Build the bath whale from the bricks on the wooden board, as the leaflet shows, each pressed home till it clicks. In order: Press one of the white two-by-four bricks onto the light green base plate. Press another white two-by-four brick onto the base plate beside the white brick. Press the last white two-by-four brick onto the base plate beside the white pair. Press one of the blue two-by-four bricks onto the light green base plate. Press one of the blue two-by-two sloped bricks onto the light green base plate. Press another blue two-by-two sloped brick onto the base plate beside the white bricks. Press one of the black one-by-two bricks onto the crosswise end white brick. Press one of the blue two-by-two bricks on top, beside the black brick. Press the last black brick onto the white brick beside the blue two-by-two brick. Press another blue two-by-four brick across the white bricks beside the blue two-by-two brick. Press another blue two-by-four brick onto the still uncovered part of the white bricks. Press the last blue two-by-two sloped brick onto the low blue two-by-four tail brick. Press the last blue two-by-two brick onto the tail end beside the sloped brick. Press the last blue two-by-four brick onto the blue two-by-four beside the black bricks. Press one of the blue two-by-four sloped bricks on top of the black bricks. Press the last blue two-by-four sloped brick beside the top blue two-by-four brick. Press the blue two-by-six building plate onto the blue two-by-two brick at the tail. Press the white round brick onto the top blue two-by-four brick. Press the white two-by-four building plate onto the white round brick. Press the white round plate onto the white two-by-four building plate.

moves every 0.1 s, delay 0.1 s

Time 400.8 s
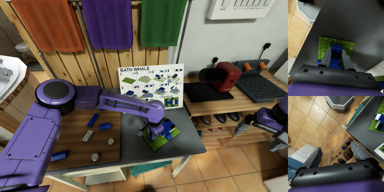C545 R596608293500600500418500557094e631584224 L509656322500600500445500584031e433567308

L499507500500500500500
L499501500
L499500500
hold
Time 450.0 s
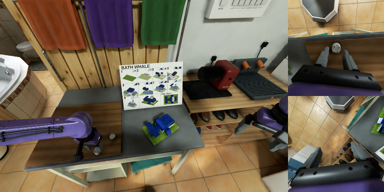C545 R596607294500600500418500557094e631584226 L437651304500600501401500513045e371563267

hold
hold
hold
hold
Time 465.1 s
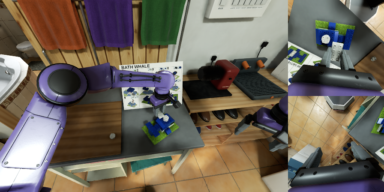C545 R596608293500600500418500557094e631584224 L519631342500600499415499448031e449550300

L528517504501497499500
L513519503
L504516502
L500511501
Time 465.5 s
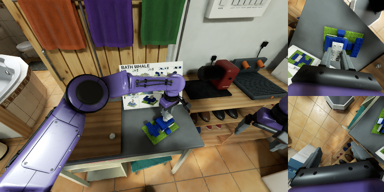C545 R596608293500600500418500557094e630584224 L529636342500600500417500445031e460556300

L499507500500500500500
L500504500
L500502500
hold
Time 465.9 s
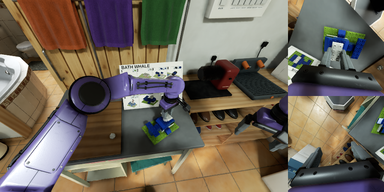C545 R596608293500600500418500557094e630584224 L529639343500600500417500445031e461558300

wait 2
L499501501
L499503501
L499505501
L499506500
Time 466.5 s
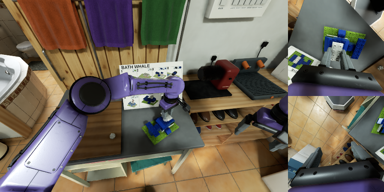C545 R596608293500600500418500557094e631584224 L529639343500600500417500445031e461558300

L500507500
L500507500
L500509500
L500511500
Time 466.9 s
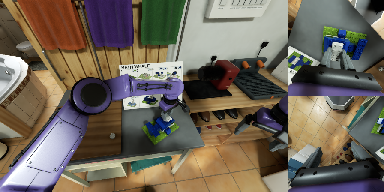C545 R596608293500600500418500557094e631584224 L529641343500600500417500445031e461559300

L500514500
L500516500
L500508500
L500502500
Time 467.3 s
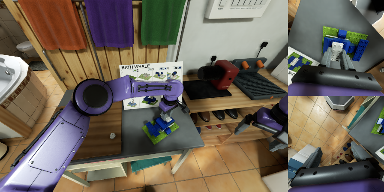C545 R596607293500600500418500557094e631584225 L529643344500600500417500444031e462561301

L500500500e497500501
hold
hold
hold
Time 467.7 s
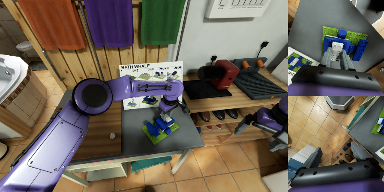C545 R596608293500600500418500557094e631584224 L529642343500600500417500445031e461560300

hold
hold
L500500500500499500510
L500500500500499500509
hold
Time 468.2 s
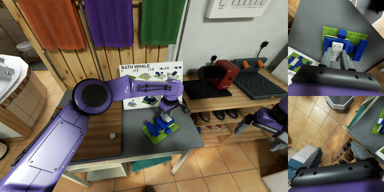C545 R596607293500600500418500557094e631584224 L529643343500600500417500444041e461560301

L499500500500500500500
L499495500
L499487500
L495480498500499500500
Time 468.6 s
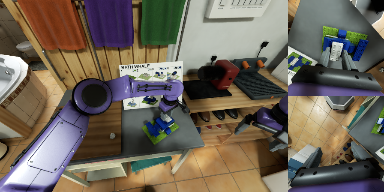C545 R596608293500600500418500557094e631584224 L529641343500600500417500444040e461560300

L487477496500498500500
L473480492500495500505
L458487489500492500500e460470498
L445494486500488500500e451469497
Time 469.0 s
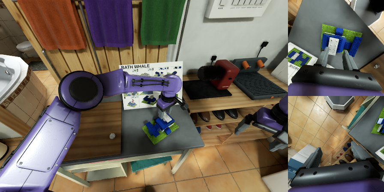C545 R596608293500600500418500557094e630584224 L524635342500600500419500442045e457554300

L437501484499484500500e448470494
L434504483499481500500e449471490
L433507482499478500500e452474487
L434508481499477500500e454477485
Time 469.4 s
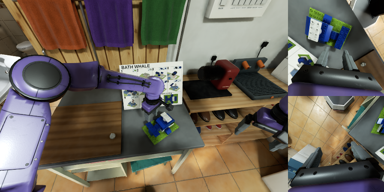C545 R596607293500600500418500557094e631584224 L504635337501600500430501428045e442544298

L434508481499476501500e456479482
L434508482499476501500e457482481
L433508482500477501500e458484479
L433509483500479501500
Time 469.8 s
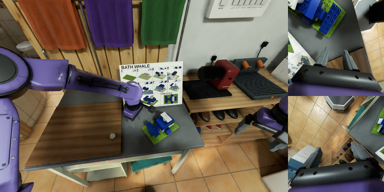C545 R596608293500600500418500557094e631584224 L480638331500600500455500411045e423535291

L434511482500481500500
L438515483499484500500e464494479
L445519485499488500500e469500484
L458524489499492501500e479505493
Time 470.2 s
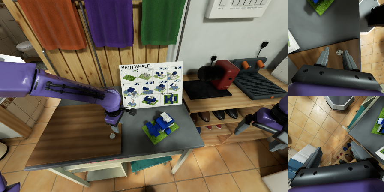C545 R596608293500600500418500557094e631584224 L462642326501600500471501404045e413533285

L474527493e491508503
L487526496500498501500
L496519498
L499511500
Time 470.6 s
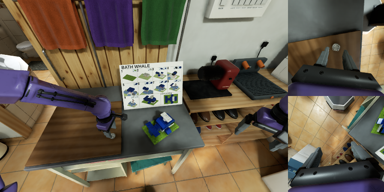C545 R596607293500600500418500557094e631584224 L453650323500600500476500403045e408535285

hold
hold
hold
hold
L499505500
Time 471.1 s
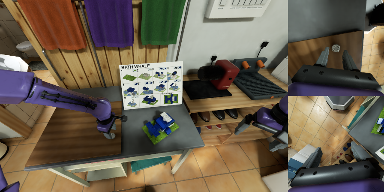C545 R596607293500600500418500557094e631584224 L453652324500600500476500403045e409536286

L498510500
L498518500
L499522500
L500520500e505511511
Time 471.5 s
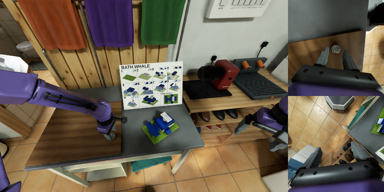C545 R596607293500600500418500557094e631584224 L452656324500600500476500403045e411537289

L500515500
L500508500
hold
hold
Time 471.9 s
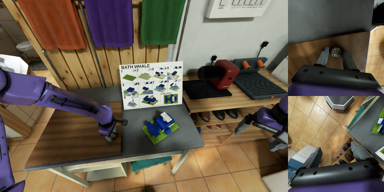C545 R596607293500600500418500557094e631584224 L452660324500600500476500403045e411539290

L500500499500501500460
L500500500500501500460
L500500500500500500469
hold
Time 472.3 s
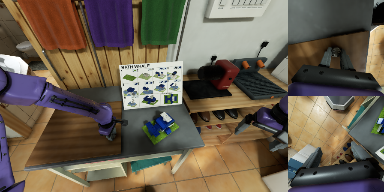C545 R596607293500600500418500557094e631584224 L452660324500600500476500403031e411540291

hold
hold
L500491500
L501481500
L505471501500501500500
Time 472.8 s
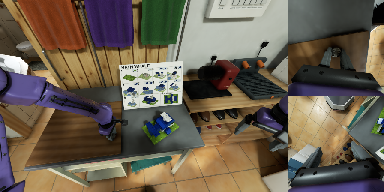C545 R596607293500600500418500557094e631584224 L452660324500600500476500403031e411539290

L512466502500502500500e496487487
L527465507500505500500e505490494
L542467511500508500500e516494502
L555473515500512500500e527499511
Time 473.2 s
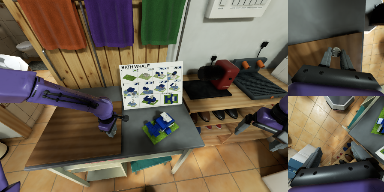C545 R596607293500600500418500557094e631584224 L456650324500600500474500403031e410535287

L562477516500515500500e533504516
L565480516500519500500
L566481517500521499500
L566482517500523499500e539513518
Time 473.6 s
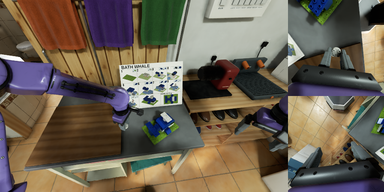C545 R596608293500600500418500557094e630584224 L474641329499600500460500408031e420535290

L566483517500523499500e540517517
L566483517500523499500e541519516
L566483517500523499500e544520513
L566483517500521499500e547522511
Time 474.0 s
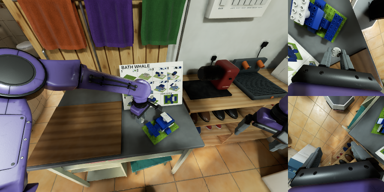C545 R596607293500600500418500557094e631584224 L496636335500600500438499422031e434540296

L565485516501519500500e550524508
L562490515501516500500e550527505
L556496514501513500500
L542507511
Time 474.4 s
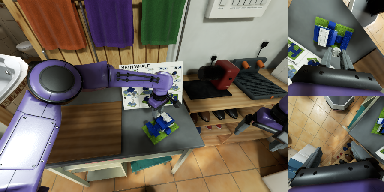C545 R596607293500600500418500557094e631584224 L517630340499600499422499438031e450548299

L527515508501505499500
L513518504
L504516503
L500512501
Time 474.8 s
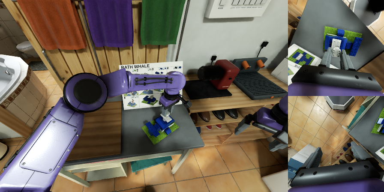C545 R596608293500600500418500557094e630584224 L529634343500600500417500444031e460556299

L499507501500500500500
L500504500
hold
hold
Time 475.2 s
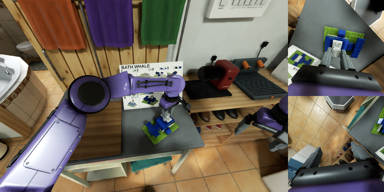C545 R596607293500600500418500557094e631584224 L529637343500600500417500445031e461557300

L499500500
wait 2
L499501500
L499503500500501500500
L499505500
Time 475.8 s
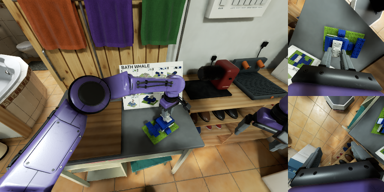C545 R596607293500600500418500557094e631584224 L529637343500600500417500445031e461557300

L499507500
L499507500
L500507500
L500509500
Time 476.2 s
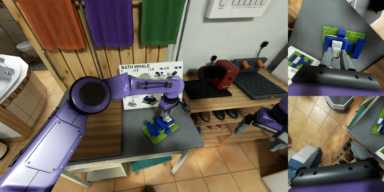C545 R596607293500600500418500557094e631584224 L529639343500600500416500445031e461558300

L500511500
L500514500
L500516500
L500508500e499506502
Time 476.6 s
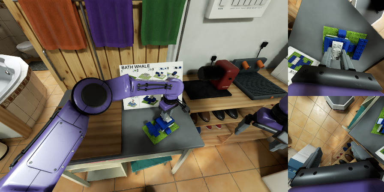C545 R596607293500600500418500557094e631584224 L529641344500600500416500445031e462559301

L500502500
L500500500
hold
hold
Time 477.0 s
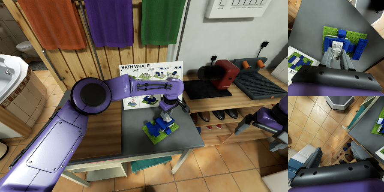C545 R596607293500600500418500557094e631584224 L529641343500600500416500445031e461559300

hold
L499500500500501500510
hold
hold
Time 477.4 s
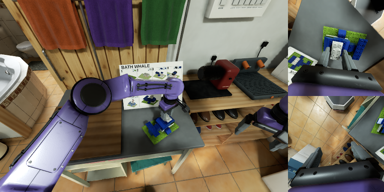C545 R596607293500600500418500557094e631584224 L529641343500600500416500446041e461560300

L500500500500500500500
L500498500
L500490500
L499479499
L495466494
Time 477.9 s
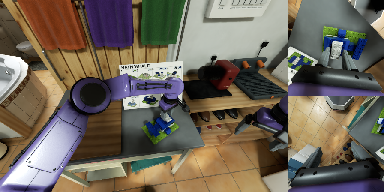C545 R596607293500600500418500557094e630584224 L529638343500600500416500446041e461558300

L490457488e482470494
L481458477e471462492
L473464469e464460490
L471475467e464465489
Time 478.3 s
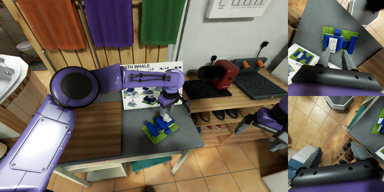C545 R596608293500600500418500557094e630584224 L525627339500600500416501446041e456551299

L475485471
L484493481
hold
hold
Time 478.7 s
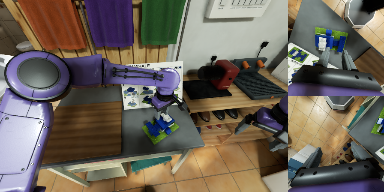C545 R596607293500600500418500557094e631584224 L518621330500600500416501446041e446540295

hold
hold
L499500499
hold
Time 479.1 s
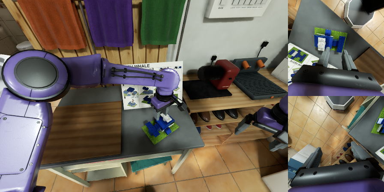C545 R596607293500600500418500557094e631584224 L517622330500600500416500446041e445540295

hold
hold
hold
hold
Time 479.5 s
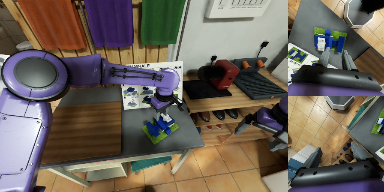C545 R596607293500600500418500557094e631584224 L517622330500600500416500446041e445540295

hold
hold
hold
hold
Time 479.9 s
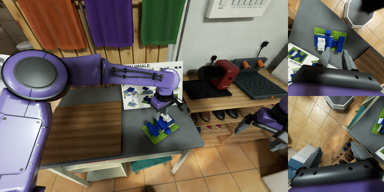C545 R596607293500600500418500557094e631584224 L517622330500600500416500446041e445540295

done
